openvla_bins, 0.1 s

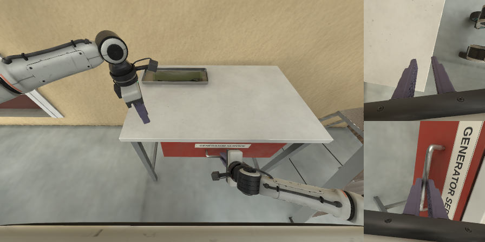R 199 172 673, 0 -3 100, 0 -100 -3, 13. L -141 -17 536, 10 61 78, 34 72 -61, 31. Base. Head 0 52. Camera 1328, 0 -62 -79

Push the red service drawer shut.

128 128 128 128 128 128 51 128 128 128 128 128 128 61 128 128 128 128 128
